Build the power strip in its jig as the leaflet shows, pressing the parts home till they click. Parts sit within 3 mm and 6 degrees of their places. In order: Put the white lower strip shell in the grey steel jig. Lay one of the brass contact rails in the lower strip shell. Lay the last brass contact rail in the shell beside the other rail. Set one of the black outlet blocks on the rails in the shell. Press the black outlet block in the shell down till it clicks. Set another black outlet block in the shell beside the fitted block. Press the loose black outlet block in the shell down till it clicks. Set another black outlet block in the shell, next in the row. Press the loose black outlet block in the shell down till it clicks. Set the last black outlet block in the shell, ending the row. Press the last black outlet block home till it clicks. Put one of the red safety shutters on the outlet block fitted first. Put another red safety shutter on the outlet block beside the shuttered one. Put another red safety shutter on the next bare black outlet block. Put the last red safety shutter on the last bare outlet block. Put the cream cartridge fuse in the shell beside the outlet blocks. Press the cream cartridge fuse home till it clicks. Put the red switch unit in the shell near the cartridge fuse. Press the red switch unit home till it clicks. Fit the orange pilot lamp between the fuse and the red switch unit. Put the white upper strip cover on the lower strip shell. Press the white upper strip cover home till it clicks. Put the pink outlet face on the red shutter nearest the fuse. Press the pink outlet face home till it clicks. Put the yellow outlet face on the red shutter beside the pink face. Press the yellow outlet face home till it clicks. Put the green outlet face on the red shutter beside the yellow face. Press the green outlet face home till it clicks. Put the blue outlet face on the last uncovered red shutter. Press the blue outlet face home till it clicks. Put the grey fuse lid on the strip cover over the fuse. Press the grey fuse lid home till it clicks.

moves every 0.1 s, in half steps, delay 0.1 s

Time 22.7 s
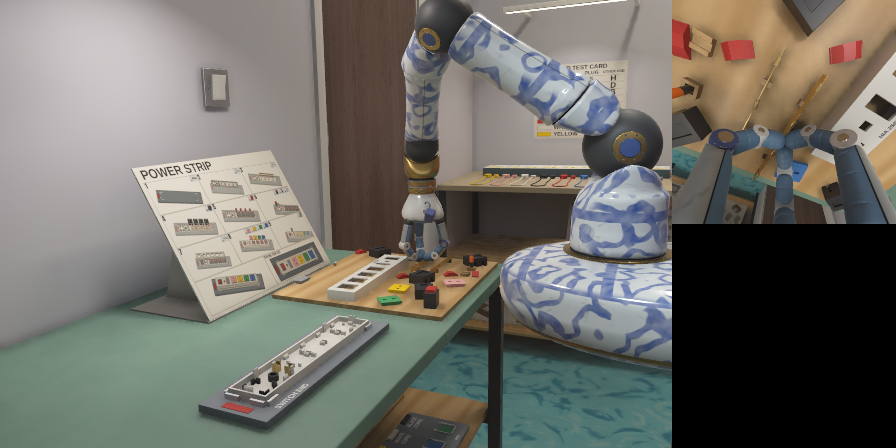C511 R545584565500600500412500547001t500492633i507505634m493505634e547469503

Rt500505497i496497495m505497496
Ri495496496
R500498500m505496496
R500488500t500506497i494495495m506495495
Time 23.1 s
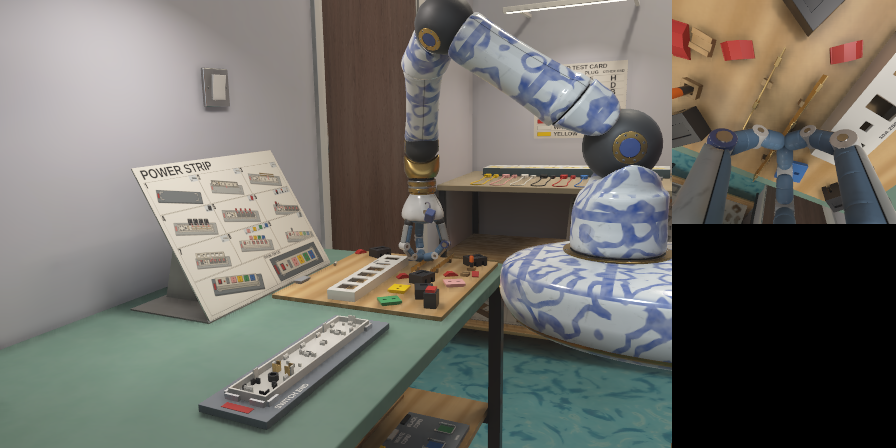C511 R545584565500600500412500547000t500492632i506505633m493505632e547469503

R500476500
R500462500t500507496i492494494m507494494e507484484
R500454500498500500500e509482483
R500456500t500507495i491493492m509494493e511482485
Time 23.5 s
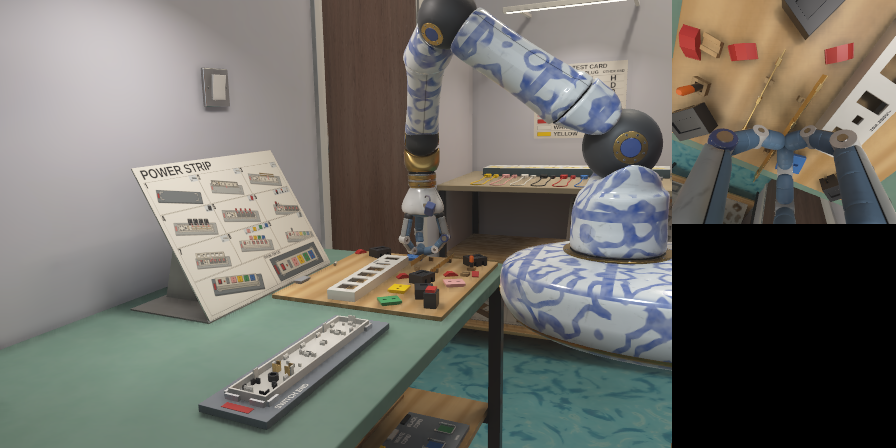C511 R545580565500600500412500547000t500492633i506505633m493505632e548467501

R500464500
R500480500500500500500
hold
hold
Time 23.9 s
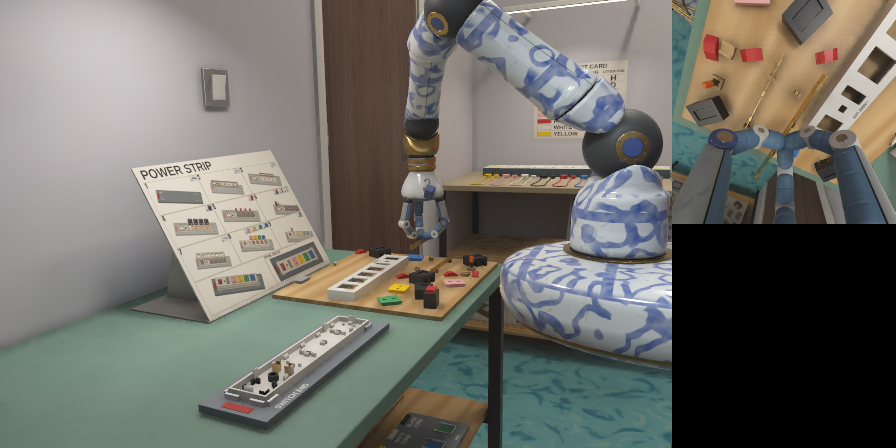C511 R545572565499600500412500547000t500492633i506505633m494505632e551463498

hold
hold
R493496484
R484492465
R470492438
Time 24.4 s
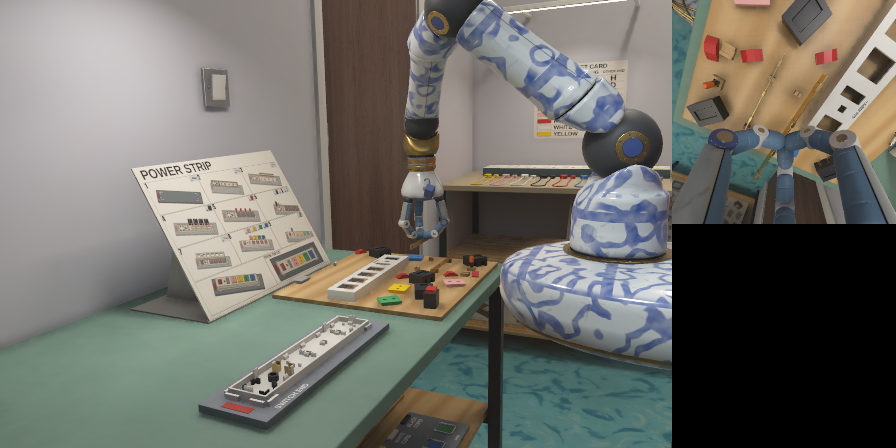C511 R545572564499600499412500548000t500492633i506505633m494505632e551463497

R457496417e504484432
R450498403500500502500e507484422
R450498399e511486423
R450500399500500502500e515488425
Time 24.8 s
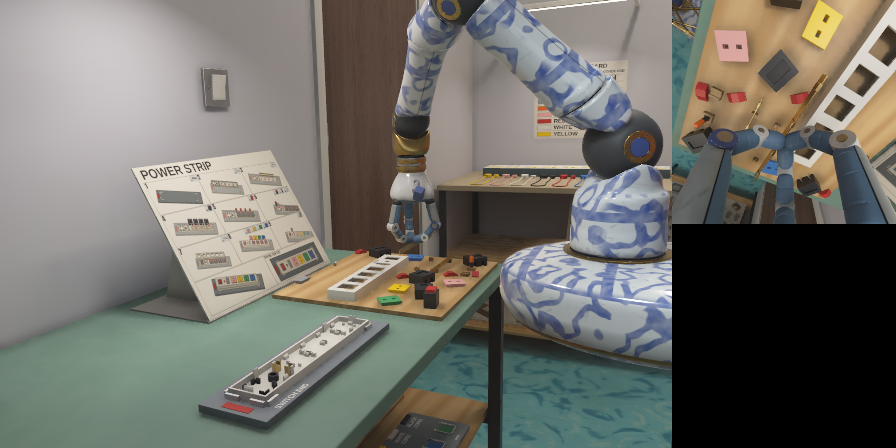C511 R537571547499600500412499548000t500492633i506505633m494505632e552459484

R450500399500500502500e516490427
R450500399500500502500e518492431
R450500399500500502500e520496433
R450500399500500502500e520500435
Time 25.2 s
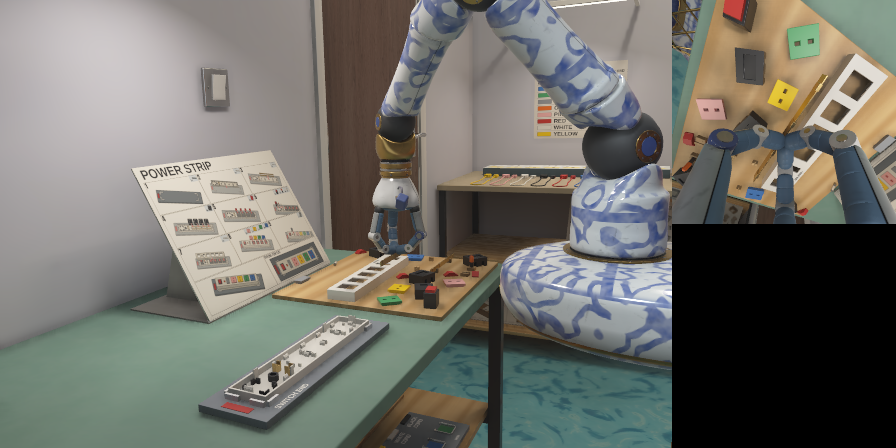C511 R526571526498600501412497548000t500492633i506505633m494505632e555457468

R450500399500500502500e520504437
R450500399500500504500e518508439
R450500399
R450500399500500502500
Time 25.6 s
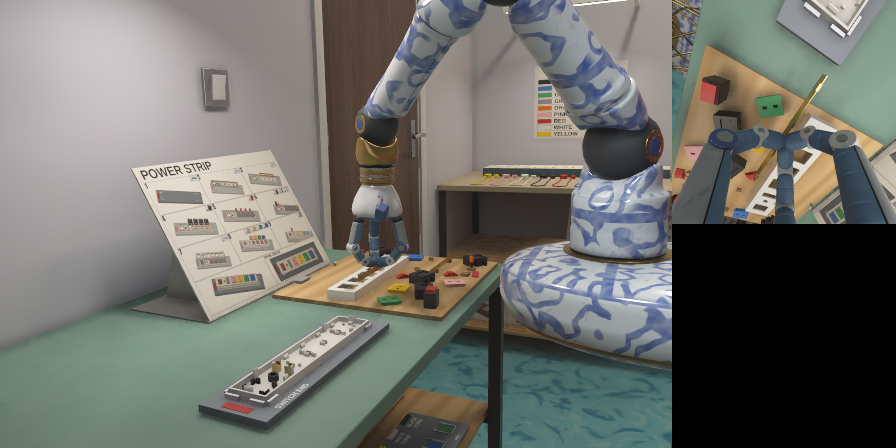C511 R515571504496600502412496548000t500492633i506505633m494505632e559459454

R450502399500500502500
R450500399500500504500e513522447
R450500399
R450502401500500502500
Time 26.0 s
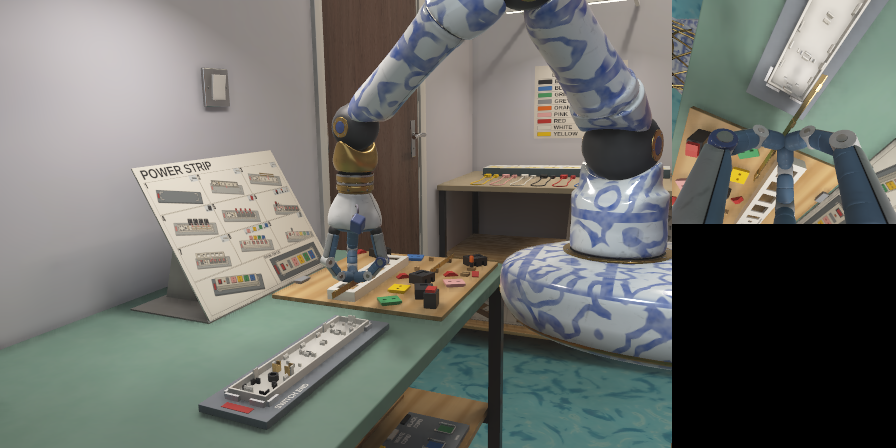C511 R504571482494600502412494548000t500492633i506505633m494505632e562462442

R452504403500500502500
R459512415500500502500e500534462
R466520434e496536468
R477530455
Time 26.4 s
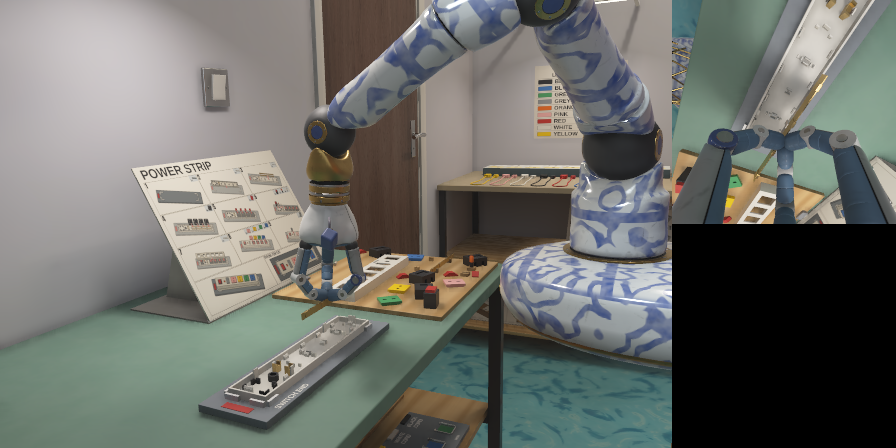C511 R495572462494600503413493548000t500492633i506505633m494505632e563469433

R487532475
R495530490
R498524498500500502500
R500514500
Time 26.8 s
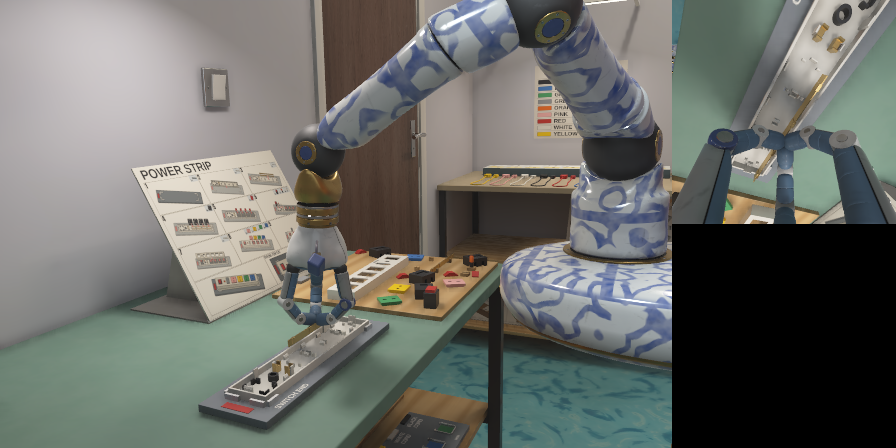C511 R491579455494600503413493548000t500492633i506505633m494505632e561475430

hold
hold
hold
R500502500502500502500
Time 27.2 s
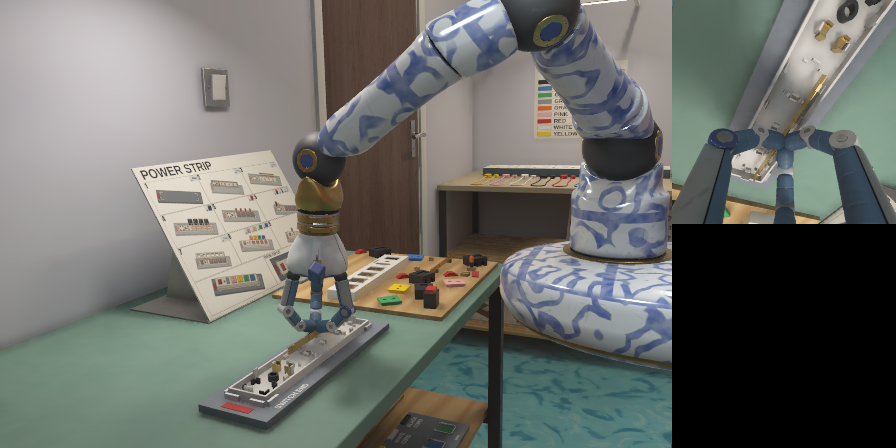C511 R491581455493600503413492548000t500492633i506505633m494505632e560475430

R500506500502500504500
R502510500
R500510500
R500508500
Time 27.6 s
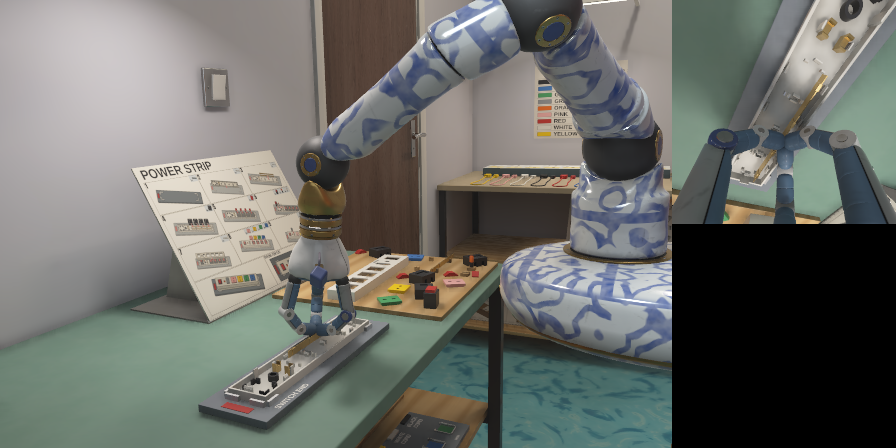C511 R491582455491600503413491548000t500492633i506505633m494505632e561476429

R500506500
R500506500
R500504500
R500502500
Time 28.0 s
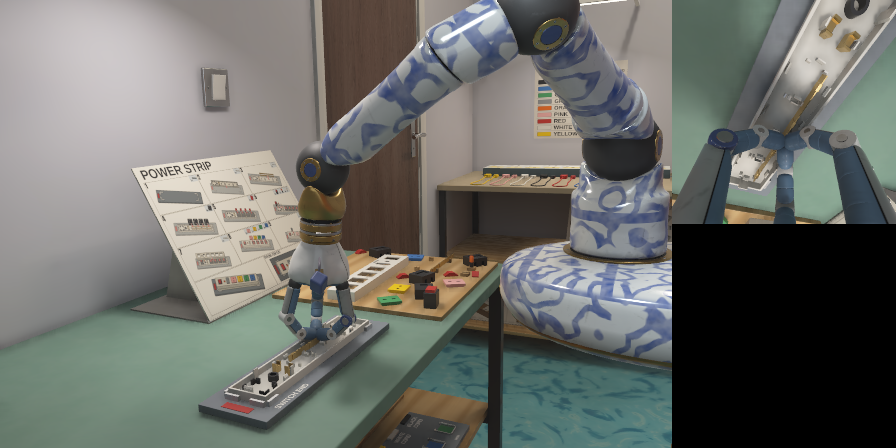C511 R491584455491600503413491548000t500492633i506505633m494505632e560476429

hold
hold
Rt500506496i493494493m507494494
Rt500501498i498497496m502497497
Rt500496500i504501499m496501500
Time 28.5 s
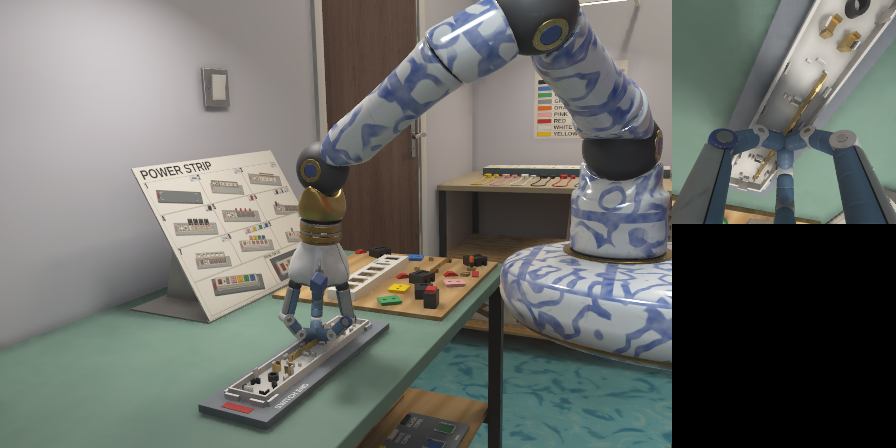C511 R491584455491600503413491548000t500492633i506505633m494505632e560477429

Rt500494500i506502500m494502500
Rt500494501
hold
Rt500499500
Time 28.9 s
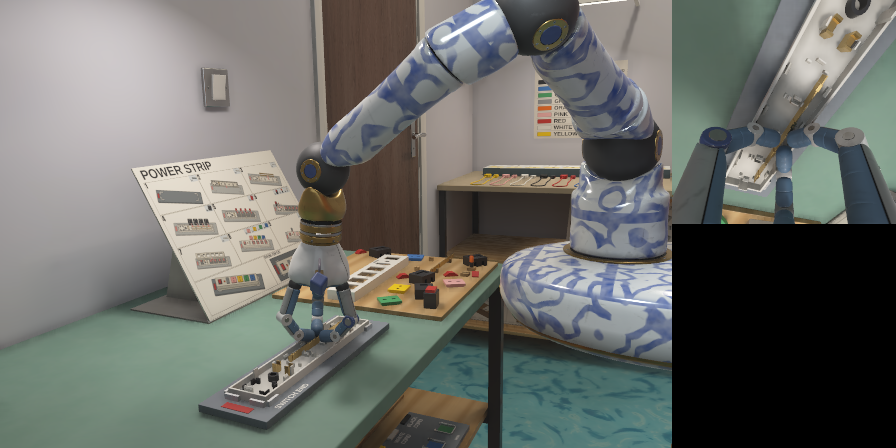C511 R491584455491600503413491548011t500486633i511507633m489507632e560477429

hold
R500494500500500498500
R500486500500500496500
R500478502498500494500
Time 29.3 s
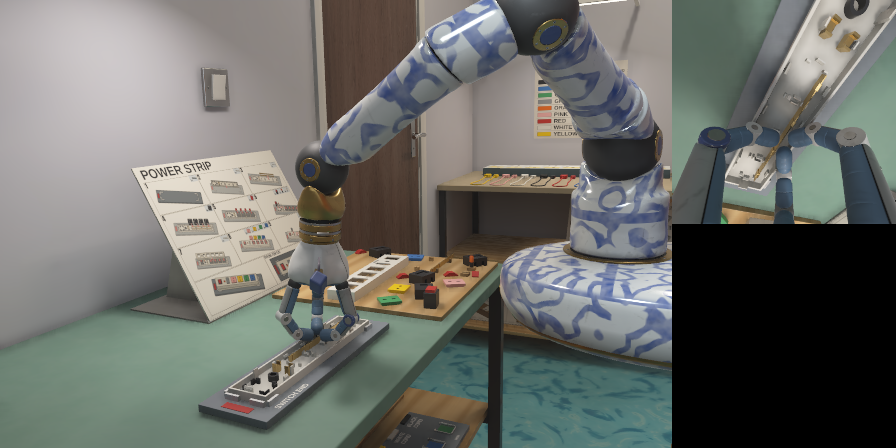C511 R491583455492600504413491548012t500486633i512507633m488507632e560477429

R500472502497500490500
R500470502495500490500
R500474502496500492500
R500482500496500494500
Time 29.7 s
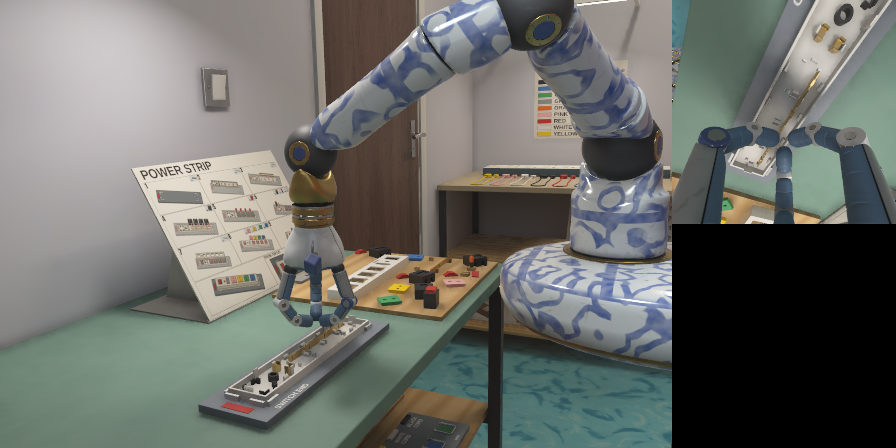C511 R491578456498600501412498548012t500486633i512507633m488507632e559475431

R500492500
hold
hold
hold
R506488508t500498500i503501500m498501500e506496496
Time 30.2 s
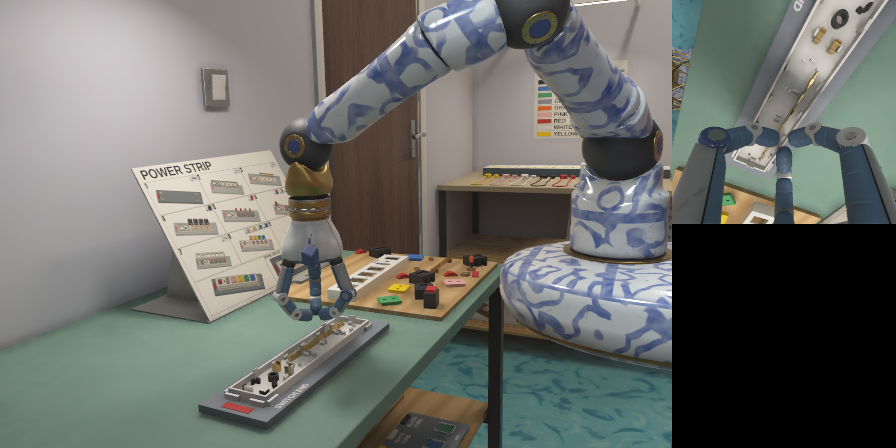C511 R491576455500600500412500548012t500486633i512507633m488507632e559474433

R515478523
R531478550i502501500
R544486575
R553492587
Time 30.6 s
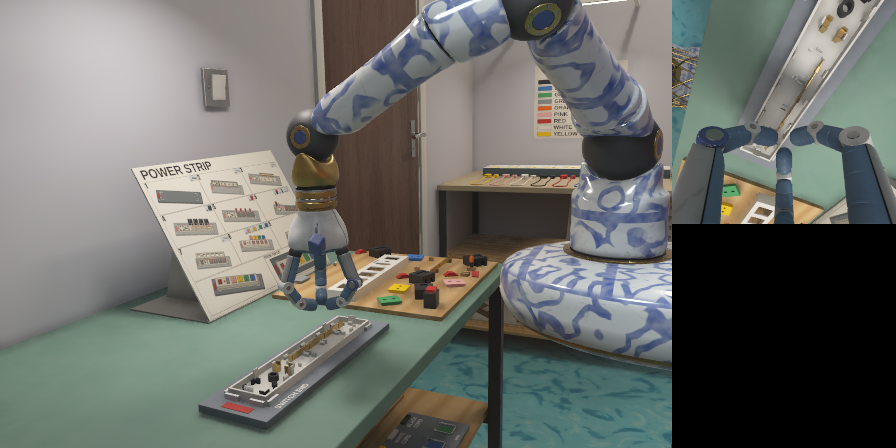C511 R494573461500600500412500548016t500484633i514508633m486508632e560471434

R557498592e504468534
R557500592e502474534
R556500594e498474538
R558498596e495474544
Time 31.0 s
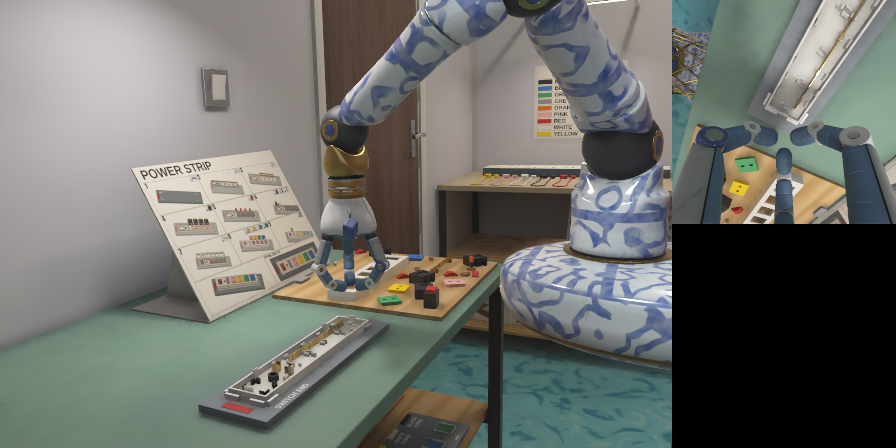C511 R506572480500600500412500548016t500484633i514508633m486508632e561463442

R558500594e493478546
R558500594e493482550
R556498594e493484554
R556498596e491486556
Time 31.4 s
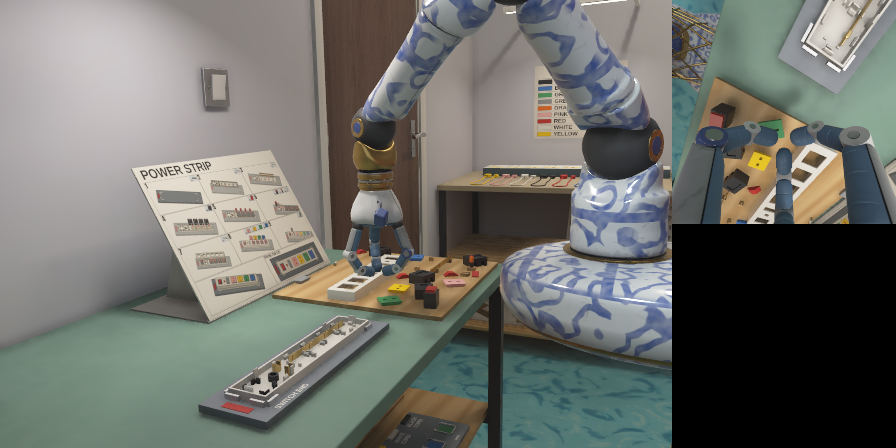C511 R518572500500600500412500548016t500484633i514508633m486508632e560458453

R558500594e488490557
R558500594e486492559
R556500594500498500500e486496561
R558500594
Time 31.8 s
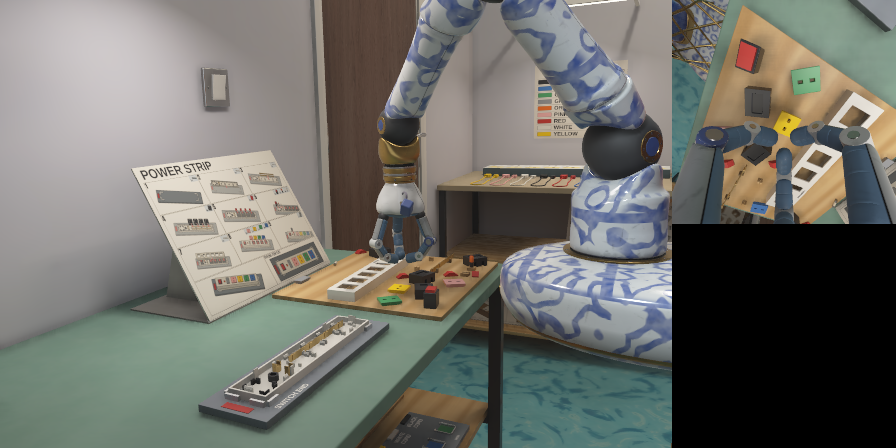C511 R530572520500600500412500548016t500484633i514508633m486508632e558456465

R556500594
R556498594
R557500592e488510565
R555504587
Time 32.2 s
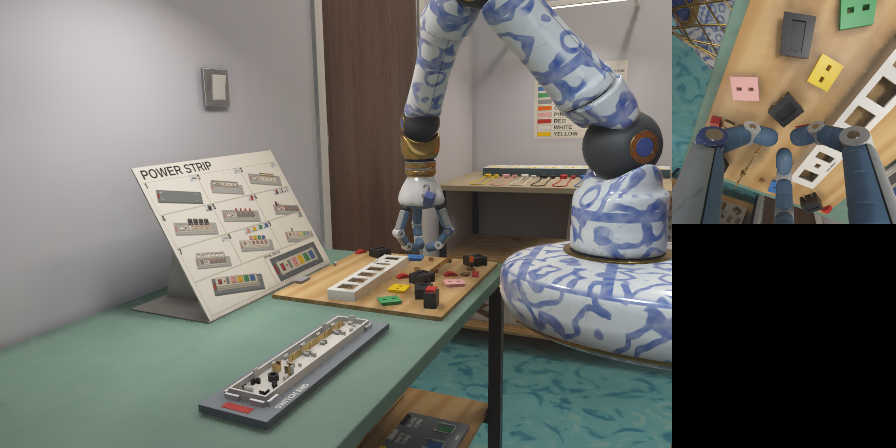C511 R542572540499600499412500547016t500484633i514508633m486508632e556455481

R547508579
R536514560
R527520544
R517524525
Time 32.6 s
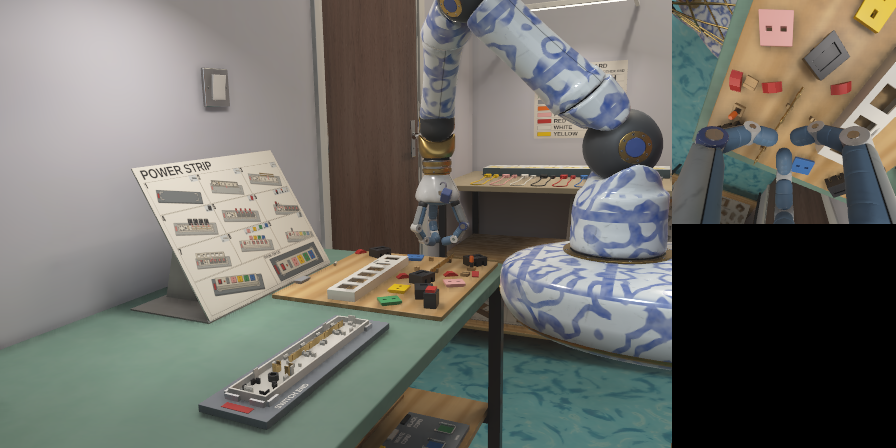C511 R553574556500600499412500547016t500484633i514508633m486508632e555459495

R507524510
R502514502
R500504500
hold
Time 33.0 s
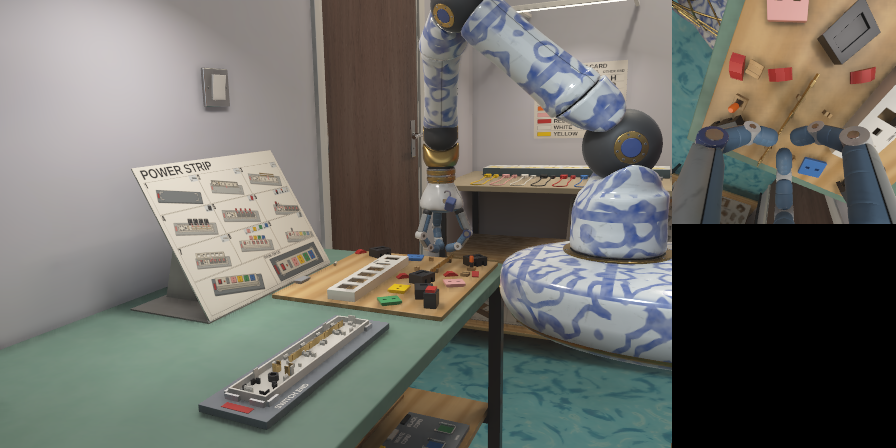C511 R555578560500600500412500547016t500484633i514508633m486508632e553461500

hold
R500508500
R500516500e490512505
R500520500e490514507
R500520500e491512509
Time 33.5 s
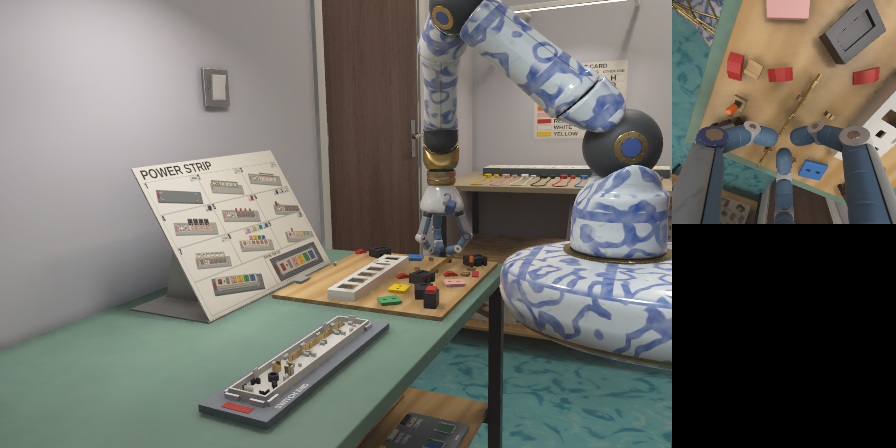C511 R555580560500600500412500547016t500484633i514508633m486508632e552462500

R500518500
R500514500
R500508500
hold
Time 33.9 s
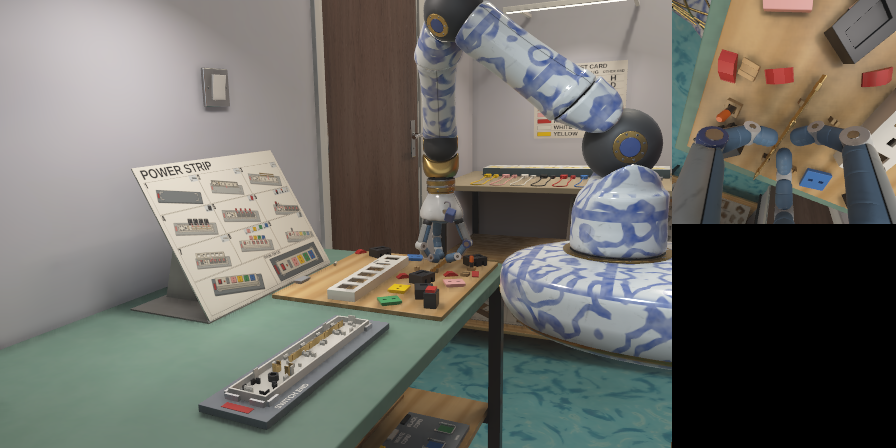C511 R555584560500600500412500547016t500484633i514508633m486508632e551464502

hold
Rt500503500i497499500m502499500
Rt500505500i495498500m504498500
Rt500505500i495497500
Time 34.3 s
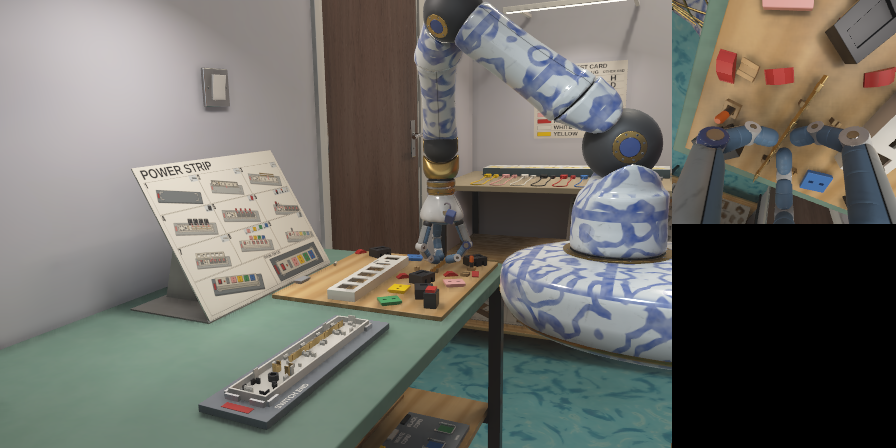C511 R555584560500600500412500547014t500485633i513508633m487508632e551465502

Rt500505500i495497500m504497500
Rt500505500i495497500m504497500
Rt500505500i495497500m504497500
Rt500501500i496497499m504498500
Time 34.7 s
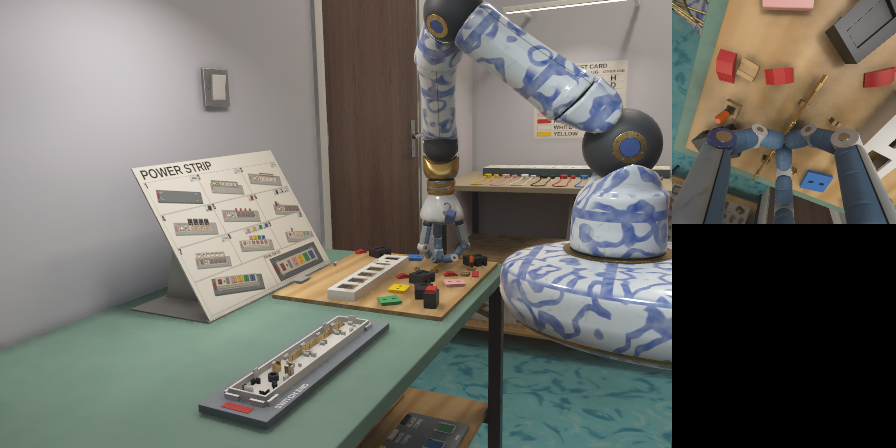C511 R555584560500600500412500547002t500492633i507505633m492505633e551464502

Rt500502498i497497496m503498497
R500500500t500503497i496496495m504497496
R500488500
R500476500t500505497i495496496m505497496
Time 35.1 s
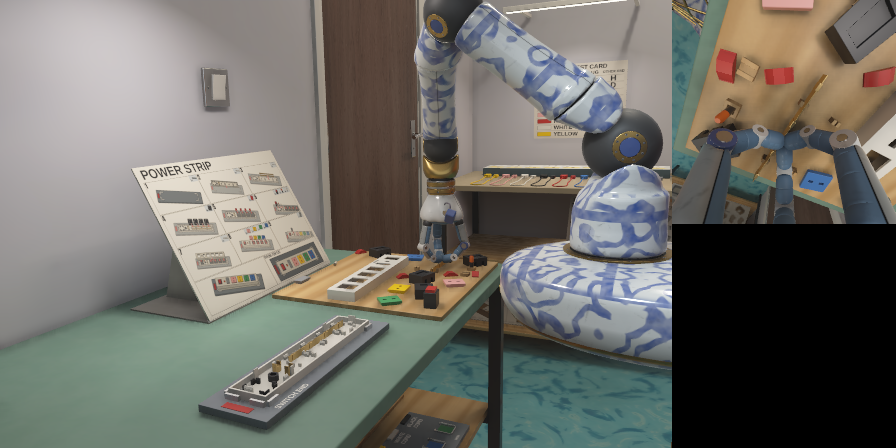C511 R555584560500600500412500547000t500492633i506505633m493505632e551464502

R500462498i494495495m505496496
R500456500t500506497m506496496
R500456500t500506496i493495494m507495495
R500464500i492494494
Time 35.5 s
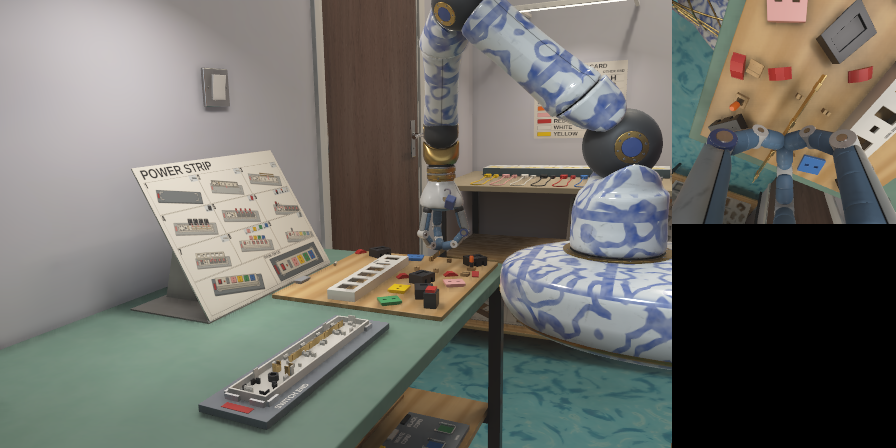C511 R555576560500600500412500547000t500492633i506505633m493505632e554460499

R500480500t500507495i491494493m508495494
R500494500i491493492m508494493
hold
hold
R491494485e497498484
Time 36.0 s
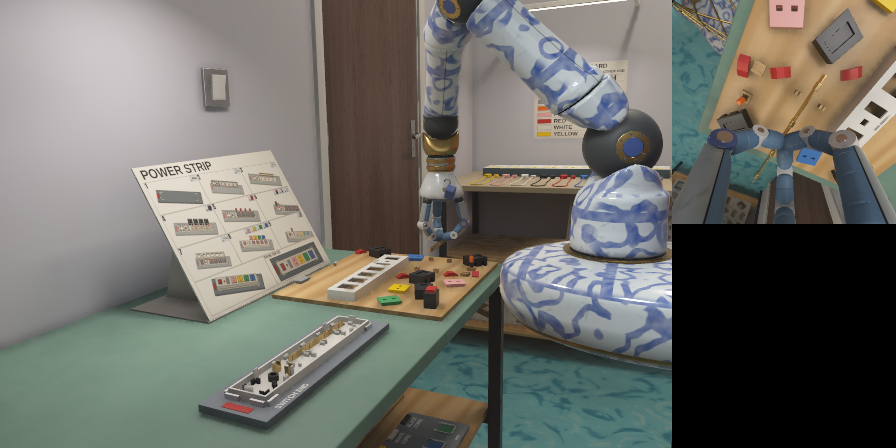C511 R555572560500600500412500547000t500492633i505505633m494505632e555458497

R482490467e500492468
R468492440e505488448
R455496419e508486434
R446498405498500500500e508488426
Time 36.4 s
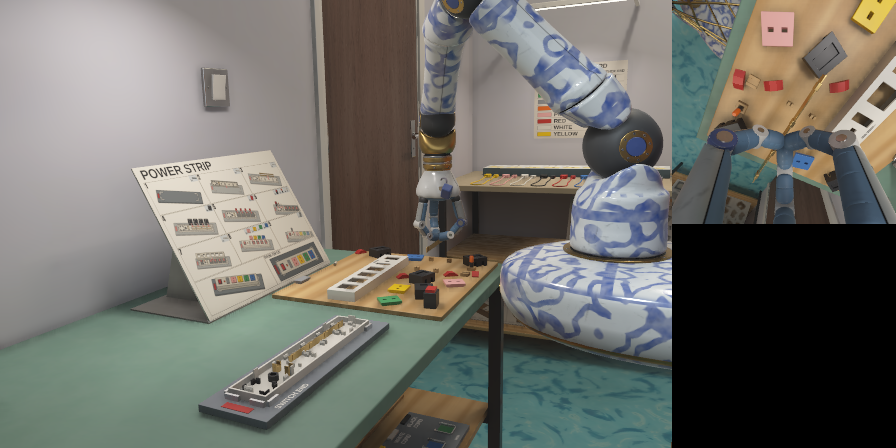C511 R551571553500600500412500547000t500492633i505505633m494505632e556457490

R446500403e508492426
R446502403
R446500401
R444500400498500498500
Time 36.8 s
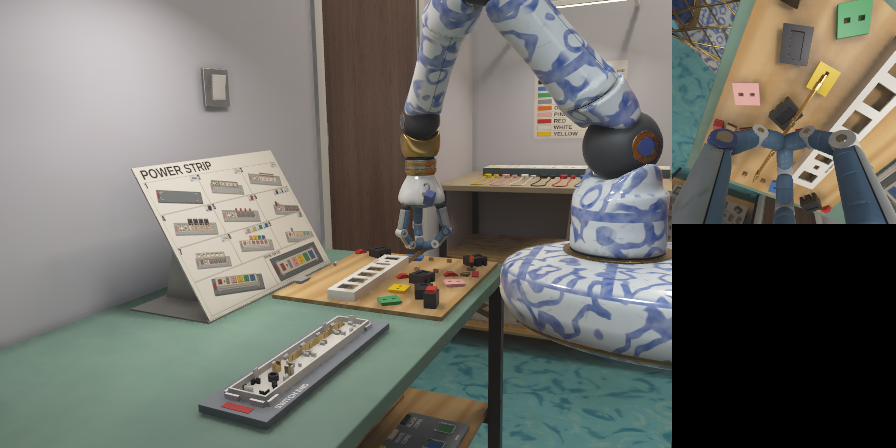C511 R539571532500600500412500548000t500492633i505505633m494505632e558455474

R446500403e510506432
R446500403e510510434
R444500402e512510441
R444500402498502500500e511512445
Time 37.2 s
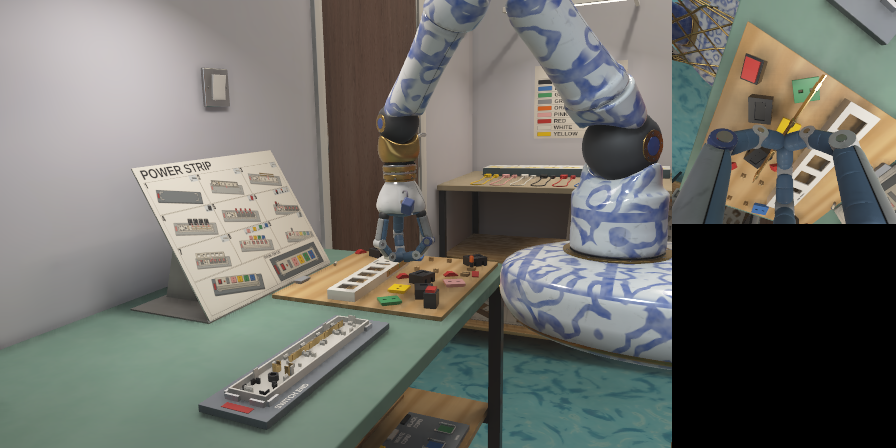C511 R528571511501600499412501548000t500492633i505505633m494505632e560455460

R444500400e511516447
R446500403e509520448
R446500403e507522452
R446500403e505524456
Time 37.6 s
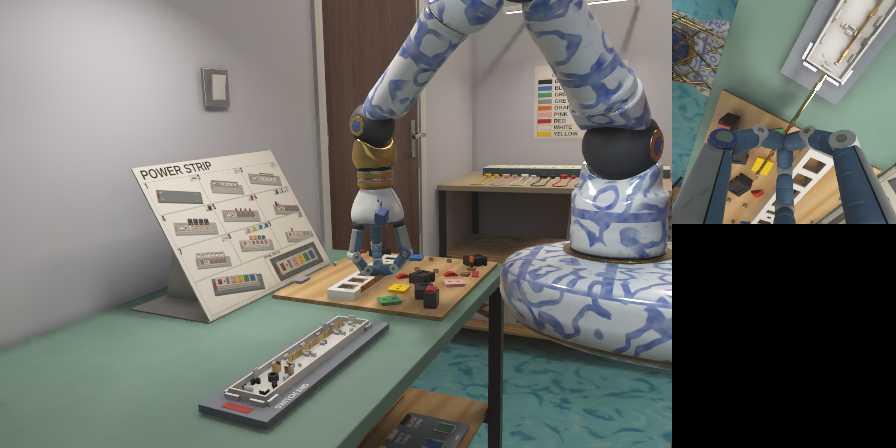C511 R516571490502600499413502549000t500492633i505505633m494505632e563459447

R446500403498500500500e503526458
R446502403e498530462
R448504405e496532466
R455512419e492534471
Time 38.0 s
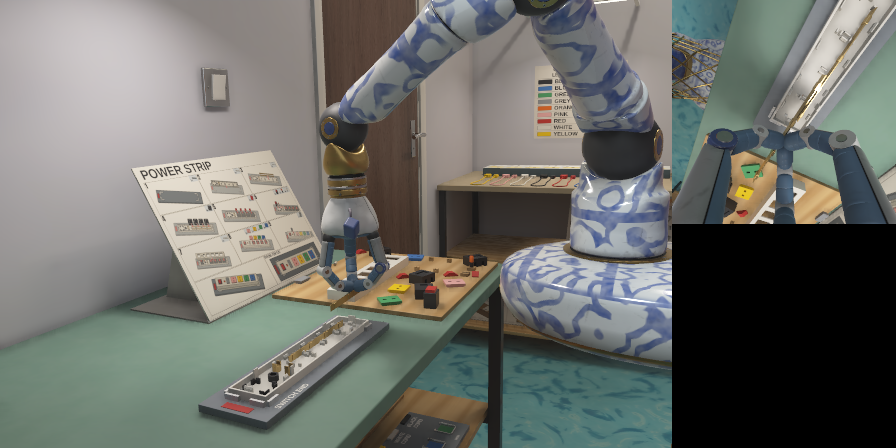C511 R504571469502600499413503549000t500492633i505505633m494505632e563465438

R462520434e487534477
R475528456e485528485
R485532475498500502500e485524491
R494530492e488518495
